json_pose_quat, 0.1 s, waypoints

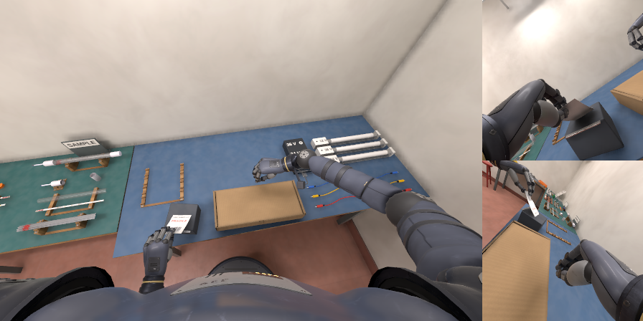R 488 -75 910, 0 34 -94, 9 94 34, 0, tips 15 41 124, 21 51 126, 4 50 125, -13 51 122, -27 53 110. L 266 248 923, 78 3 -62, -62 -2 -78, 0, tips 15 -42 123, 21 -54 124, 5 -54 125, -12 -49 121, -28 -53 110. Base. Head 0 56. Camera 121 0 1592, 57 0 -82, 0 -100 0
{"right": {"position": [0.488, -0.075, 0.910], "rotation": [0.008, -0.043, -0.984, -0.173], "gripper": 0.000, "thumb": [0.015, 0.041, 0.124], "index": [0.021, 0.051, 0.126], "middle": [0.004, 0.050, 0.125], "ring": [-0.013, 0.051, 0.122], "little": [-0.027, 0.053, 0.110]}, "left": {"position": [0.266, 0.248, 0.923], "rotation": [0.313, -0.649, 0.625, -0.301], "gripper": 0.000, "thumb": [0.015, -0.042, 0.123], "index": [0.021, -0.054, 0.124], "middle": [0.005, -0.054, 0.125], "ring": [-0.012, -0.049, 0.121], "little": [-0.028, -0.053, 0.110]}, "base": [0.000, 0.000, 0.000], "head": [0.001, 0.970]}

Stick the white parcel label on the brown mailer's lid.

{"right": {"position": [0.489, -0.074, 0.910], "thumb": [0.016, 0.045, 0.123], "index": [0.021, 0.048, 0.125], "middle": [0.004, 0.049, 0.125], "ring": [-0.013, 0.052, 0.122]}, "left": {"position": [0.286, 0.205, 0.963], "rotation": [0.314, -0.648, 0.624, -0.303], "thumb": [0.016, -0.049, 0.120], "index": [0.020, -0.049, 0.122], "middle": [0.005, -0.050, 0.123], "ring": [-0.012, -0.050, 0.121], "little": [-0.027, -0.054, 0.110]}, "head": [0.001, 0.968]}
